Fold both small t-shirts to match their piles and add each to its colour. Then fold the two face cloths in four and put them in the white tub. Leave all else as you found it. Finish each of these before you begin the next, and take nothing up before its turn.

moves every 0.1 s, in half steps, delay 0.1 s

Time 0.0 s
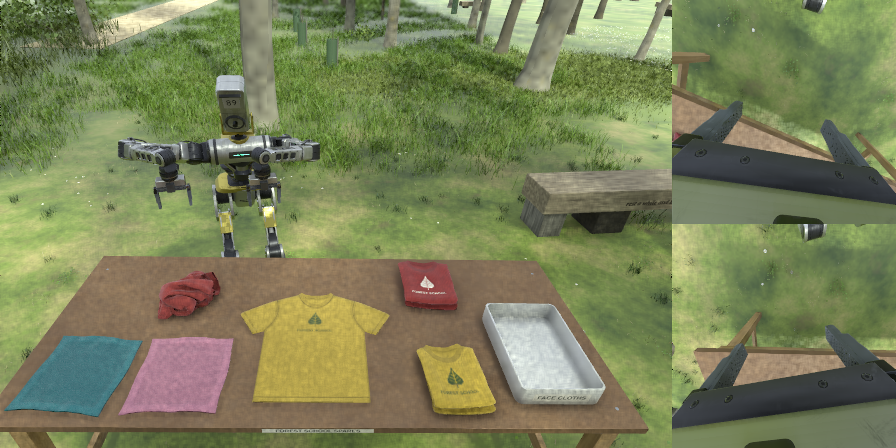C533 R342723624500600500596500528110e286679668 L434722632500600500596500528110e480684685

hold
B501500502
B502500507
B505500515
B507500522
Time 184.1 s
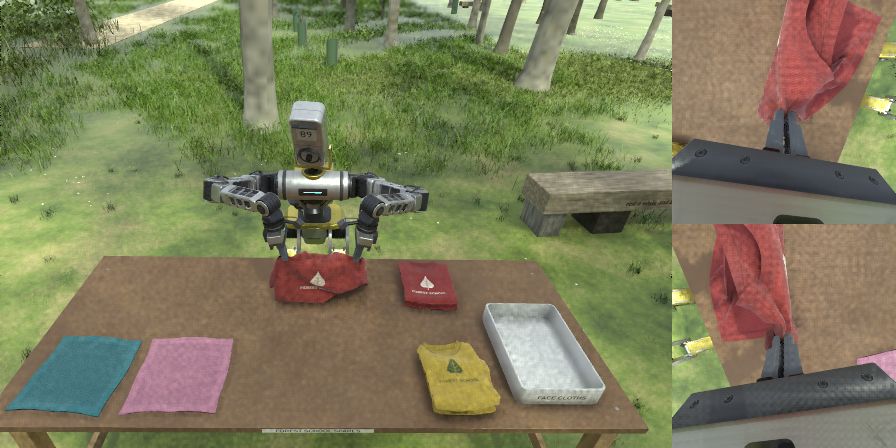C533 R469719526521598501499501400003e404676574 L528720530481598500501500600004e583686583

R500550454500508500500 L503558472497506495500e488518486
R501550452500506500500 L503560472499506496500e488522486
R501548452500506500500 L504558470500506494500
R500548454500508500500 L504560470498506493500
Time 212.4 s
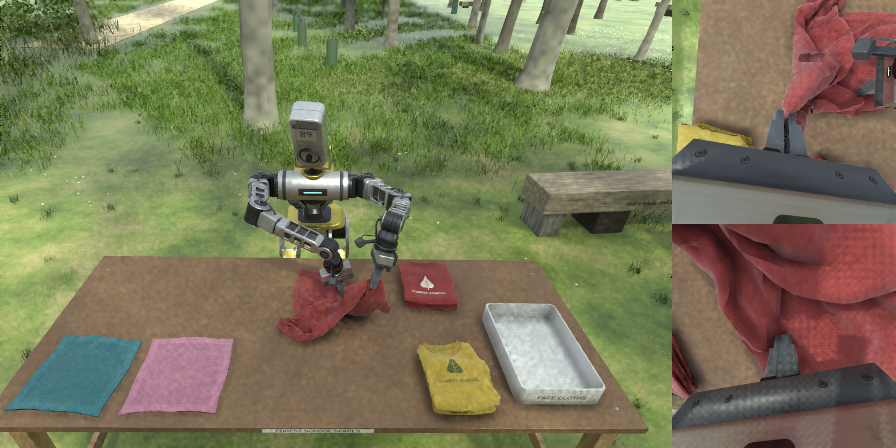C533 R519761536528596500406527480000e440693566 L540713496478595478495522597004e566684575

L503488499
L501488498
L501488498
L501490498498500499500
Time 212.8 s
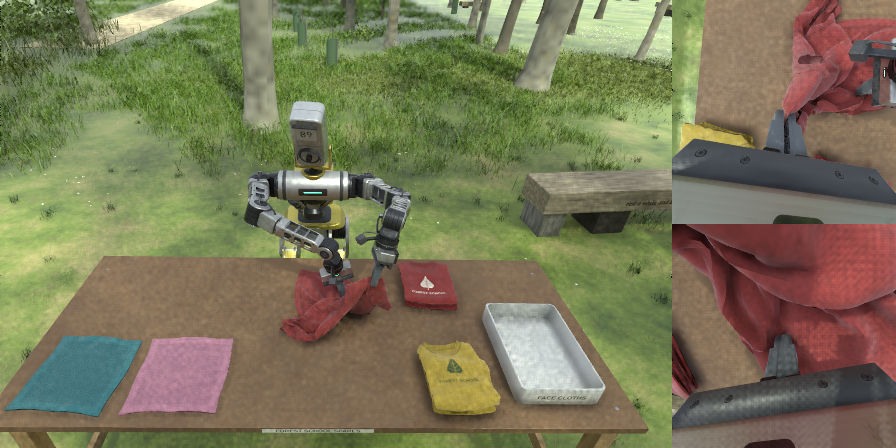C533 R519761536528596500406527480000e440693566 L540710495477595477495522597004e565682575

L503490499497500501500
L503490499
L503488499
L500488500
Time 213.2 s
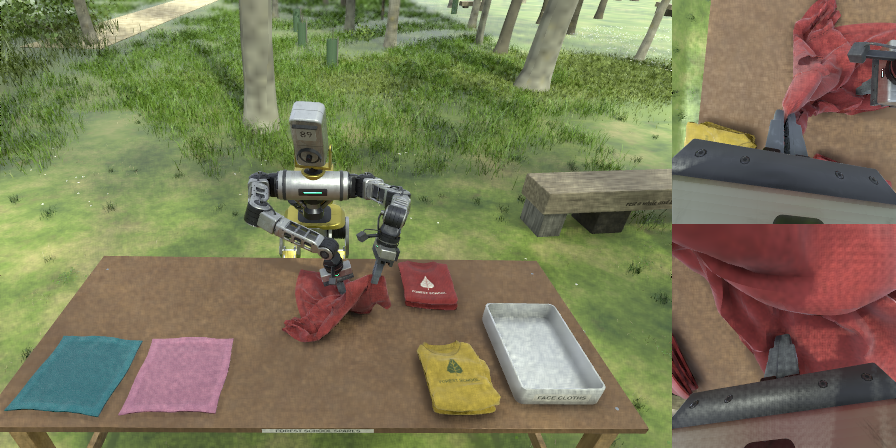C533 R519761536528596500406527480000e440693566 L540708495477594476495523597004e565681575

L501490498
L501490498
L500494500498500499500
hold
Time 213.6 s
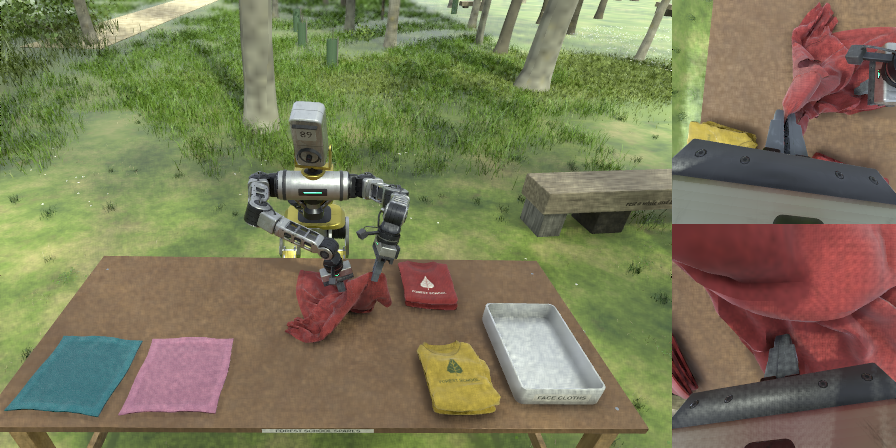C533 R519761536528596500406527480000e440693566 L540706495477594476495524597004e564680575

hold
hold
L501500498
hold
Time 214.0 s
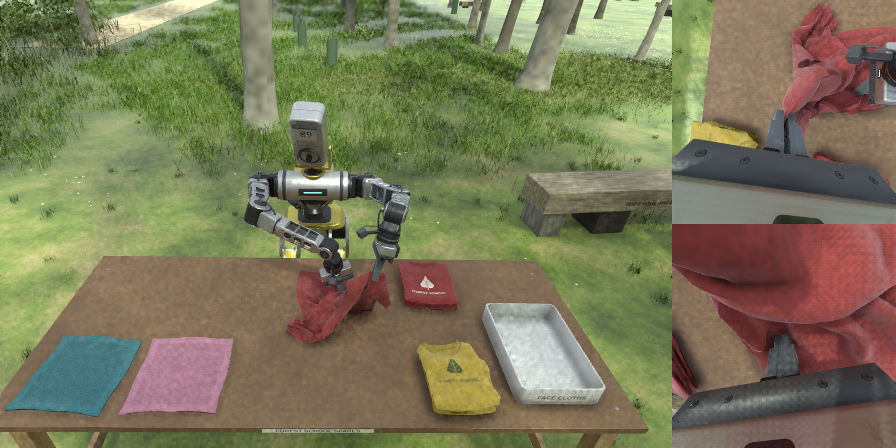C533 R519761536528596500406527480000e440693566 L540706495477594476495524597004e564680575

hold
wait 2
R500508500502500501510 L500502500
R497492501502500501506 L500508500
R493472502502500501503 L502516501501500503500
